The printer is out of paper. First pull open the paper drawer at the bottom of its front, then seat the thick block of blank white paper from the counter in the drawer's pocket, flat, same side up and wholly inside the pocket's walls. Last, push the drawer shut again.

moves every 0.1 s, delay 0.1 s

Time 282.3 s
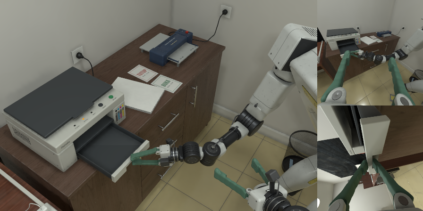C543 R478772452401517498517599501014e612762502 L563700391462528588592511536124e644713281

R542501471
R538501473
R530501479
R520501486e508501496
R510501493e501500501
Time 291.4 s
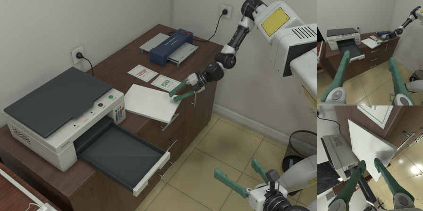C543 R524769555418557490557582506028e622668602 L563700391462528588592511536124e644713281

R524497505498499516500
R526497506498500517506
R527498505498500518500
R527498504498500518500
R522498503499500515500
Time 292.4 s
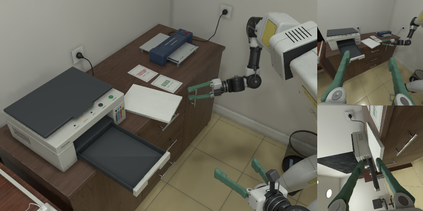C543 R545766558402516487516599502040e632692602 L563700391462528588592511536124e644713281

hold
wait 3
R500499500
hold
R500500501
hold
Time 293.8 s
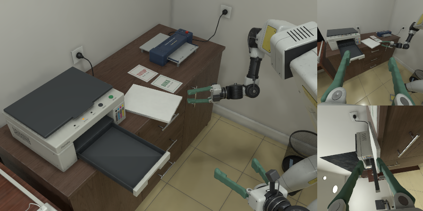C543 R544772558401502489502600501043e636709597 L563700391462528588592511536124e644713281

R481517496499502511500e515550469
R476510497499502506500e510531479
R473503498e504516489
R471500498e502508494
R471499497e498506494
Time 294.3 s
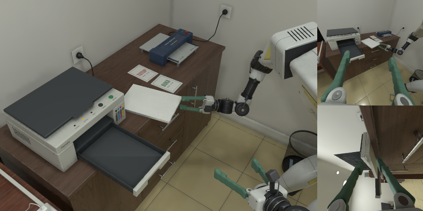C543 R534780557402483491483599498043e642732583 L563700391462528588592511536124e644713281

R475499497
R479499498
R487500499
hold
R500500500
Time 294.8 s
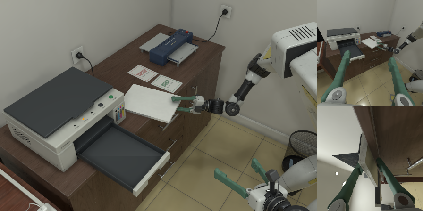C543 R521780556402484491484599498043e639735580 L563700391462528588592511536124e644713281

R501500500500500499460
R500500500500500500460
R500500500500500500460
R500500500500500500469
hold
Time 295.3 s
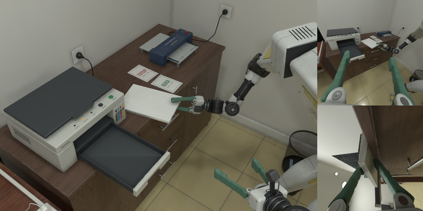C543 R521780556402484491484599498018e639735581 L563700391462528588592511536124e644713281

hold
R501499500
R504492498500500501500
R508482494499500503500
R514473489499501504500
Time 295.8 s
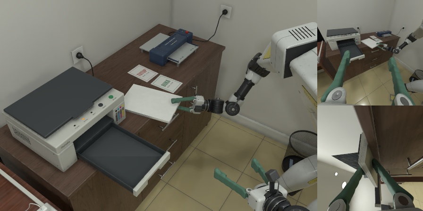C543 R522779555402485492485599498013e640734581 L563700391462528588592511536124e644713281

R521471484499502505500
R528475476499504505500e523504496
R532478470499505505500e534516486
R536482466500506504500e540520480
R536482466500506503500e540521476
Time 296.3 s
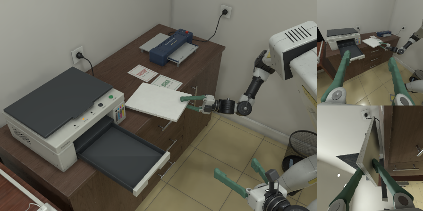C543 R534767545401483499483599498014e650732583 L563700391462528588592511536124e644713281

R534482464500506503500e541522469
R530483461500506503500e535524465
R519484456500505503500e521527462
R506486453499504502500e507529459
R490488452499502502500e494530458
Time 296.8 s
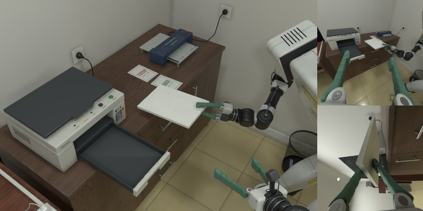C543 R551759524402484512484599500014e669744566 L563700391462528588592511536124e644713281

R478491453499501501500e483529459
R471493456e476527461
R467494458500499502500
R466495459499499501500
R466494460499499501500
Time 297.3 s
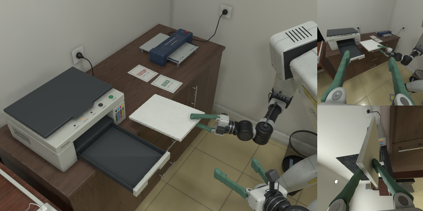C543 R539756499402487516486599498014e661759543 L563700391462528588592511536124e644713281

R466494460500499501500
R466495460500499501500
R466495459499499501500
R467495460499499501500e466505461
R467494460499500501500
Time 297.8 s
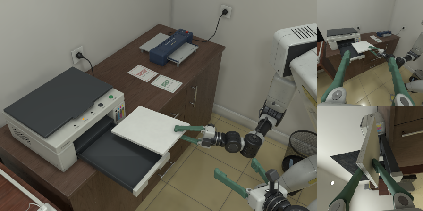C543 R520754478402491516490599495014e645767519 L563700391462528588592511536124e644713281

R467495460500499501500
R468495461500499501500
R469496464499499501500
R476496470
R484497479500499501500e479494486
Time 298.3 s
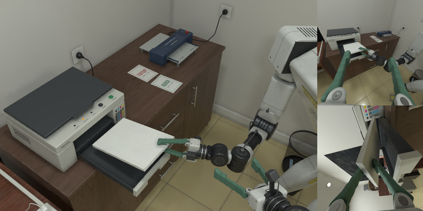C543 R502752457402494516493599493014e628766497 L563700391462528588592511536124e644713281

R492498490e485496497
Re493499502
hold
R501497500501500504500
hold
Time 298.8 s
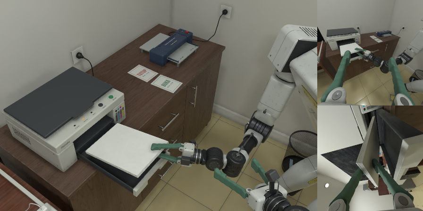C543 R497752451401496516495600492014e622764493 L563700391462528588592511536124e644713281

R500498500501500504500
hold
hold
hold
hold
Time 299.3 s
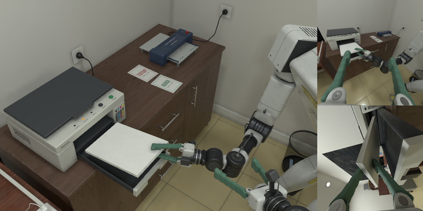C543 R497751451401494516493599492014e622764493 L563700391462528588592511536124e644713281

R501497500501500504500
hold
hold
R497503503500500501500
R493508506499500500500
R489511509499500500500
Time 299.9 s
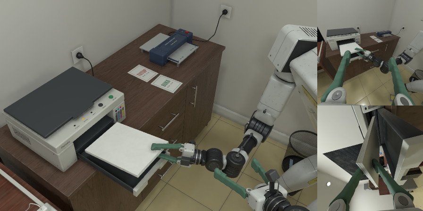C543 R497752452401494515493599492014e622764493 L563700391462528588592511536124e644713281

R488511510499500500500
R488509510499500500500
R488505509499500500500
R489502509499500501500
R491501506498500498510
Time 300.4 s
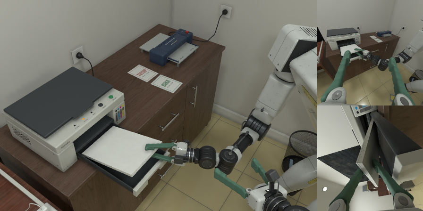C543 R490758457401500515498599489014e619764496 L563700391462528588592511536124e644713281

R494500504498500492509
R497500502499499487532
R498500500498498484500
R498500500497498483540
R498500501497498482537
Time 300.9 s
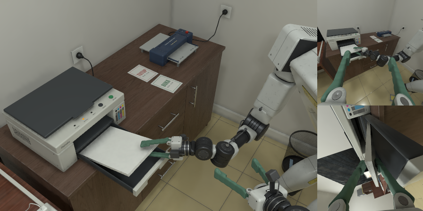C543 R487759459403519513517597484036e617763495 L563700391462528588592511536124e644713281

R499500502496499483540
R500501504491504489535
R501502507487508495540
R502502508486510498500
R502502508488510499517
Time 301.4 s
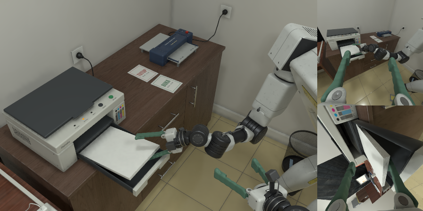C543 R486759460410543511538587470107e612760487 L563700391462528588592511536124e644713281

R501501505493506500500
R501499501498502500500
R506496497
R512492492
R514490490e502498492
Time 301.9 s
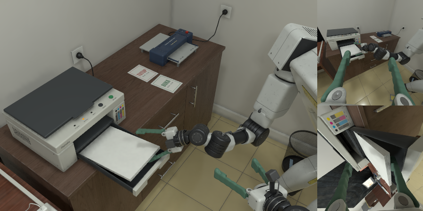C543 R488759462412545514535583457124e613759484 L563700391462528588592511536124e644713281

R513488491e500498493
R513488490500498500500e499499498
R515488489500496500480e501501503
R520493487503494501500e505504510
R523497486506493504460e510507516
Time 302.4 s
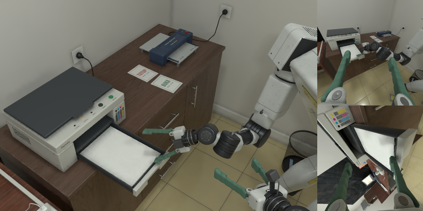C543 R495753456411544511536583459124e614759482 L563700391462528588592511536124e644713281

R524501486510492506460e512509523
R523507486513492508460e511509528
R520518488513493509460e521510524
R517530489512494508460e528510521
R515537489511494507460
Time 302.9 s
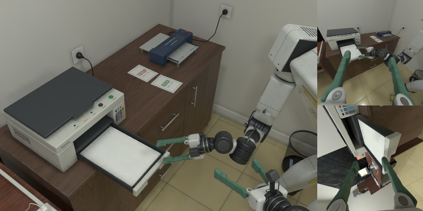C543 R508756449406532506530593481069e622764494 L563700391462528588592511536124e644713281

R513538489510494507460
R510532492508496505460
R506523495505497503500
R503512497502498502500
R501504499
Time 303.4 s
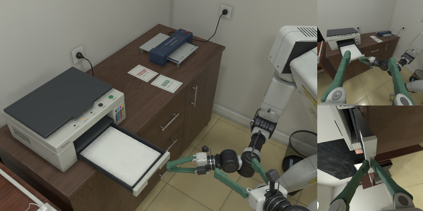C543 R514774444402521503521598499000e630766501 L563700391462528588592511536124e644713281

hold
hold
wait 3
R499500500
hold
hold
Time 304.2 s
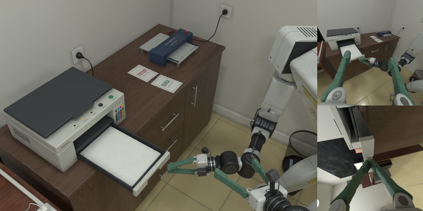C543 R514775444402520502520598499000e630766502 L563700391462528588592511536124e644713281

hold
R492500506
R482500513
R473500519
R467501523
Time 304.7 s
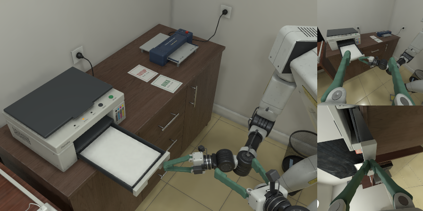C543 R509775447402520502520598499000e628766504 L563700391462528588592511536124e644713281

R460500529
R456500531e472493524
R455500532
R455500532
R456500531
